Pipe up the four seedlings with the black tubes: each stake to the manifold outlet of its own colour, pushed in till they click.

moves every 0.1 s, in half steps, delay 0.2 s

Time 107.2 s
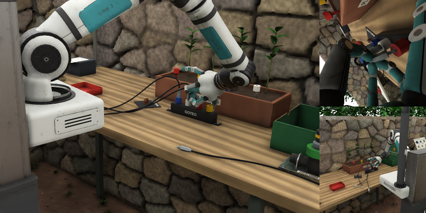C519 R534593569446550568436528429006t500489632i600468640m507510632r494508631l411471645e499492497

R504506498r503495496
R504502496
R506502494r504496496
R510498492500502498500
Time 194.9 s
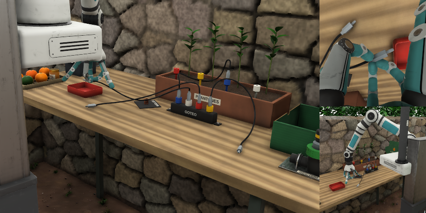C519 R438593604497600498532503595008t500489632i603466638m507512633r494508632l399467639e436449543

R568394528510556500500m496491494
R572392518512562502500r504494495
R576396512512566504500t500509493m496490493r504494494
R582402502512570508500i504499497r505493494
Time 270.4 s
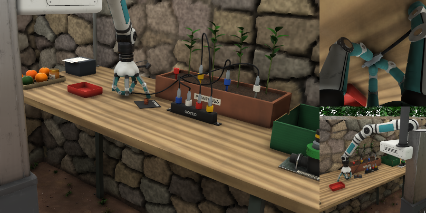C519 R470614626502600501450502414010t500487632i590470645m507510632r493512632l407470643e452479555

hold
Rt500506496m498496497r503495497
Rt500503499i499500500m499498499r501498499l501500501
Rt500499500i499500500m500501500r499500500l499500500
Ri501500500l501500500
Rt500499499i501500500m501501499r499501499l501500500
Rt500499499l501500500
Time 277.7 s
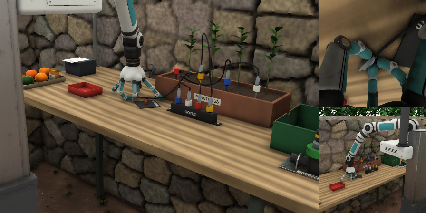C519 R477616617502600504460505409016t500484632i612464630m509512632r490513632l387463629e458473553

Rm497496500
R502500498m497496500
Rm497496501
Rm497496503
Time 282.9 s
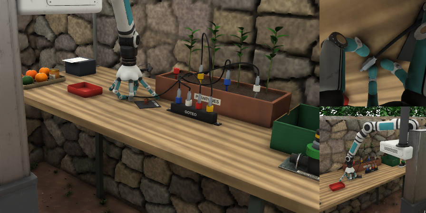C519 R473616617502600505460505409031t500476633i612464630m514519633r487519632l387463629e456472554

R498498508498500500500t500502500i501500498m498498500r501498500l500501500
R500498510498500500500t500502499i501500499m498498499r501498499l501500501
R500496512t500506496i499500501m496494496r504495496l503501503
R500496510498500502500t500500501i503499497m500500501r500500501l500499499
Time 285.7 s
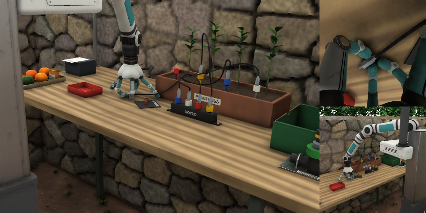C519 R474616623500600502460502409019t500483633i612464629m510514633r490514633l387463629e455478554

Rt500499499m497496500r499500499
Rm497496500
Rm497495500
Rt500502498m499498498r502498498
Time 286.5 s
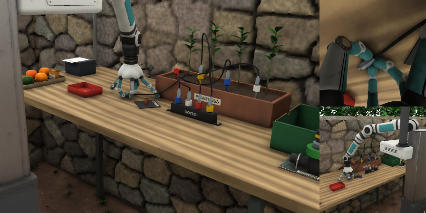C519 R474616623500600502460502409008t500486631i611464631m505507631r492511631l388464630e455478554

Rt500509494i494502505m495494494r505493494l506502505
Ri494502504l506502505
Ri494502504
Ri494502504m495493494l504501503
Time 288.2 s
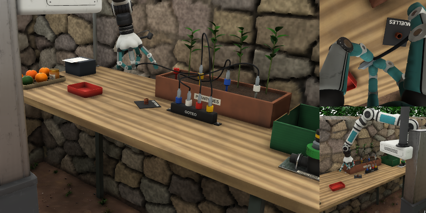C519 R478582619523597501454512412006t500488631i589471645m504506631r493511631l400467640e450444552

R562436478500506456500
R568444482500506456500
R574452486500506456500
R580464490500506454500
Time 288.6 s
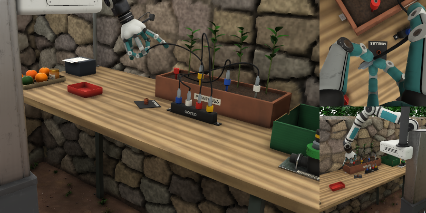C519 R491567614553585501457528414006t500488631i589471645m504506631r493511631l400467640e447435549

R586478496498504454500
R586498502496502456500
R580522508496502462500
R568544514498502472500
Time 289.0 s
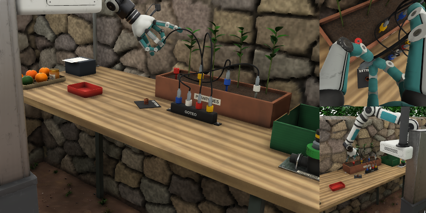C519 R510558613578563499465541416006t500488631i589471645m504506631r493511631l400467640e448439550

R550554514498502484500
R528548508498500492500
R512534502
R502516498
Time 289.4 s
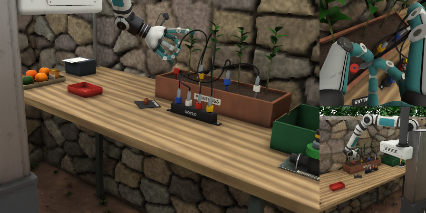C519 R525565617589545496473546416006t500488631i589471645m504506631r493511631l400467640e453459554

Rt500509494i499500500m495493494r505491494
hold
Rt500509493
Rm494492493
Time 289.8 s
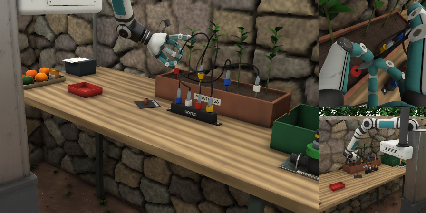C519 R526570617590544496474546415006t500488631i589471645m504506631r493511632l400467640e454465555

hold
R500500496502500500500t500508494m495493494r505492494
R498506498t500507495m496494495r504493495
R498512498502502500500i501500500r504494495
R500514498t500506496m497495496r504494496
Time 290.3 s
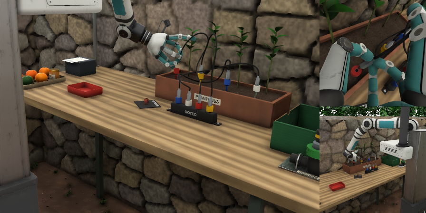C519 R526570617590544497474546415006t500488632i588471645m504506632r493511632l400467640e454465554

R500514496r503494496
R502512496
R500508498r503495496
R498506500t500505496m497496496
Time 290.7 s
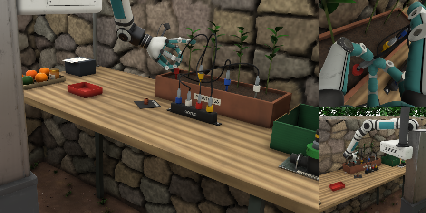C519 R526574618590544496473547416006t500487632i590470645m505506632r493511633l400467640e454469555

R494502504502500500500
R490500508504500502500
R488498510506500504500t500507495m495495495r503493495
R486498510510498506500t500508495m494494495r503492495
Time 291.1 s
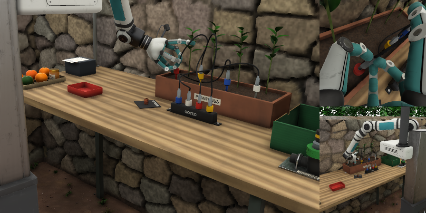C519 R526575619590544496473548416007t500487632i590470645m506506632r494511632l400467640e453471555

R486500510514498508500m494495495
R488502510516500510500
R490504510514500510500
R494508506
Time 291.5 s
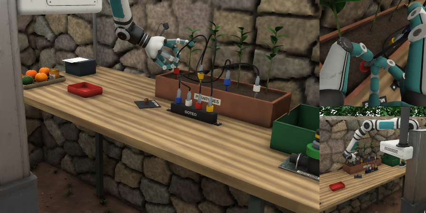C519 R524575621588548500471553420007t500488632i589470645m508505632r498513633l400467640e453468555

R496510502
hold
hold
hold
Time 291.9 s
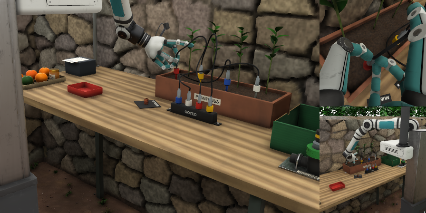C519 R523576622586551502469555422008t500488632i589470645m509504632r500513633l400467640e453467555

R498500502
Rt500514489i504499498m487491489r501485489l498500499
R498502502t500522479m482484479r506478479
Rt500525474i503500498m480481474r508475474l499500499
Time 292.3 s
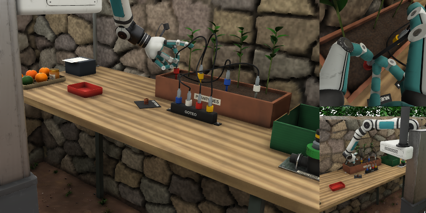C519 R523576622586551502469555422009t500488632i589470645m510505632r500513633l400467640e453467555

Ri500501500
hold
R496500500502500502500t500524475i499501501r505477477l499499499
hold
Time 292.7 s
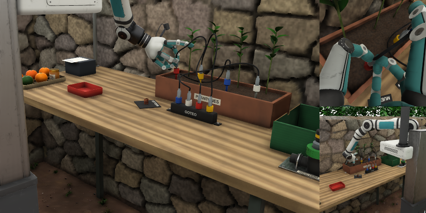C519 R523576622586551502469555422006t500490631i591470644m511503631r503512631l402468641e453468555

R498502498
R498506498
R500508498
R500514498
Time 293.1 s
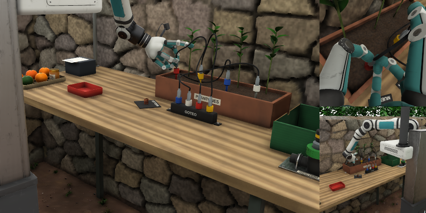C519 R523576622586551502469555423006t500490631i590470645m511503631r504512631l403468642e453468555

R498520496
R498526494
R498532494
R498534492
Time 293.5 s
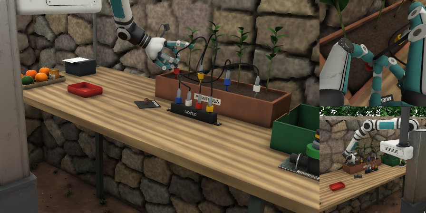C519 R523577623586551502469556423007t500490630i590470645m512502630r505511630l404468642e453469555

R498538490
R500538490
hold
hold
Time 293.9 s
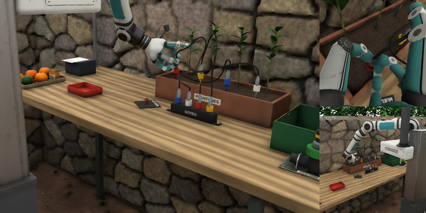C519 R523577623586551503469557424008t500489630i590470645m513500629r507510629l404468642e453471555

R500536488
R500536486
R502538484
hold
R502538484m476486478r501480480
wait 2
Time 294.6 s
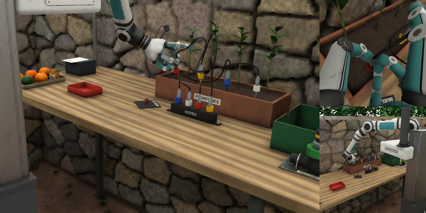C519 R523578623586551503469557424009t500488630i590470645m514499629r507509629l404468642e453471555

R502532486
R502532484
R504532482
R504532480
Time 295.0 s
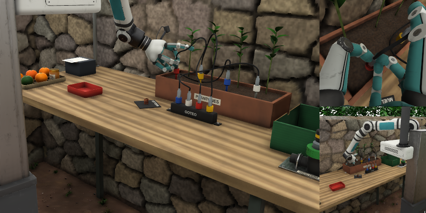C519 R523579623586551503469557424008t500488630i590470645m513499629r507509629l404468642e453471555

R504532480
hold
hold
R504526484
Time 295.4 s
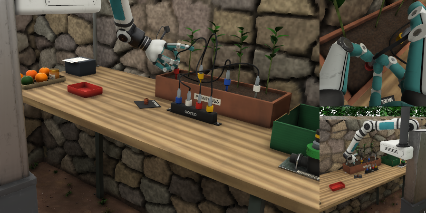C519 R524579622586551503469557424008t500488630i590470645m513499629r506509629l404468642e454470555

R502520486
R502512488
R502506490
R502500492
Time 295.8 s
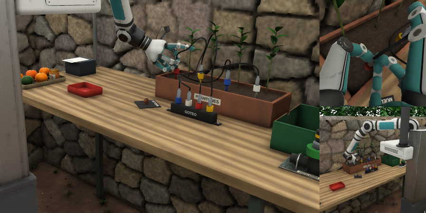C519 R524578622586551503469557424008t500488630i590470645m513500629r506509629l404468642e454470555

R502496494
R502496494
hold
hold
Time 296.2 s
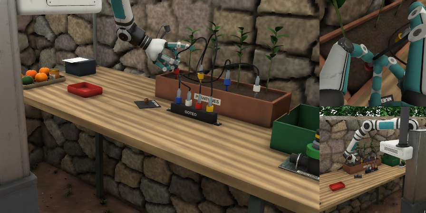C519 R524578622586552503469556423007t500490630i590470645m512501630r505510630l404468642e454469555

R500494494
R500492496
hold
hold
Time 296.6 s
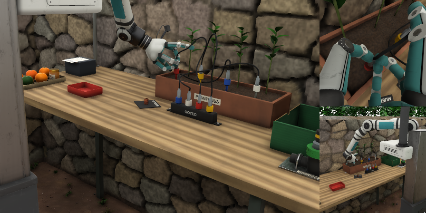C519 R524578622586552502469555423006t500490630i590470645m512501631r505511630l404468642e454468555

Rt500521478i502500499m482483478r506481480
R498494496t500510489i511497494m490493489r500490489l489497492
Rt500495499i515496491m500507499r491502499l484495488
R496492496t500489502i520494486m504513501r487508502
R488486496t500488503i517495486m504514502r485509503l492498493
R476480498t500490503i512497489m501512503r487507504
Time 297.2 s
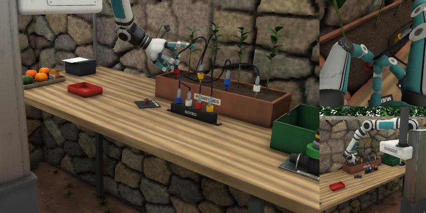C519 R524578622586551502469555423008t500489630i598468641m512503631r504513629l397466637e453468555

R462470498t500497501i509498491m499506501r488501502l496499496
R450458496t500501500i509498491r496498501l496498496
R440450494i505499495m499500500r500497500l496498496
R436448494i500499500
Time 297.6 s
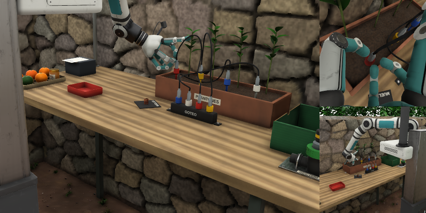C519 R518573622586552502469555423030t500477633i612464630m513517633r487520633l391465633e451463555

R446456496i497501503l497499497
R462470496l497499497
R480484496i498501502
hold
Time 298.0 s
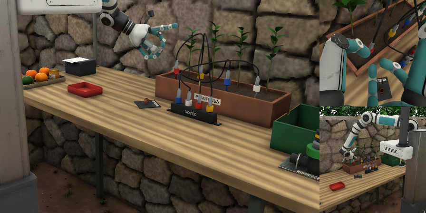C519 R505563622586552503469556423027t500479633i615463627m513517632r487518633l389464631e443452555

hold
hold
hold
hold
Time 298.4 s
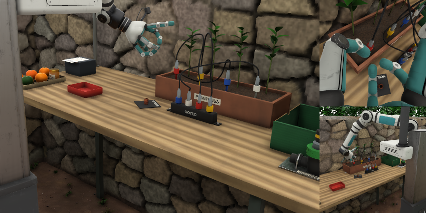C519 R503561622586552502469555423027t500479633i613464629m513517632r487517633l389464631e442450555

R490490492t500496500m502503500r498503500
R478480488t500493500m504506500r496505500
R460464478502498502500t500490500m506508500r494508500
R444454468t500489504m507509504r494509504
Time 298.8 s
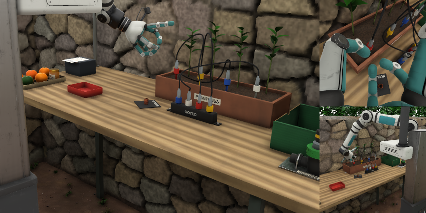C519 R502561621586552502469555423028t500478633i613464629m513517632r487518633l389464631e441449554

R438448462500500500500t500489507m507509507r494509507
R442450464t500493506
R458462472m502504504
R476476480500502498500
